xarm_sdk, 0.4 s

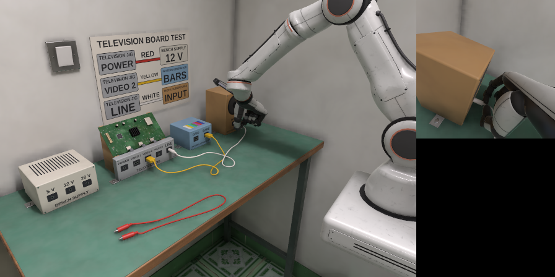R 668 -207 26, 26 -3 -97, -11 -99 0, 0, tips 22 58 153, 31 77 156, 9 64 89, -14 61 79, -31 59 72. Base. Camera 45 789 508, 57 -71 -41, -78 -63 0
arm.set_servo_cartesian([667.7, -206.9, 25.6, -179.9, -15.1, -6.1])
arm.set_gripper_position(0)
arm.move_thumb(21.5, 58.3, 152.7)
arm.move_index(31.2, 76.8, 155.7)
arm.move_middle(9.3, 63.9, 88.8)
arm.move_ring(-14.2, 61.1, 79.4)
arm.move_little(-31.3, 59.1, 71.9)
base.move(0.0, 0.0, 0.0)

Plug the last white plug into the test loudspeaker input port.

arm.set_servo_cartesian([674.4, -206.1, 29.6, -180.0, -15.0, -5.3])
arm.set_gripper_position(1)
arm.move_thumb(26.1, 72.2, 145.5)
arm.move_index(29.0, 62.1, 146.7)
arm.move_middle(9.3, 63.9, 88.7)
arm.move_ring(-14.4, 61.5, 79.2)
arm.move_little(-30.2, 59.0, 72.7)
base.move(0.2, 0.0, 0.0)
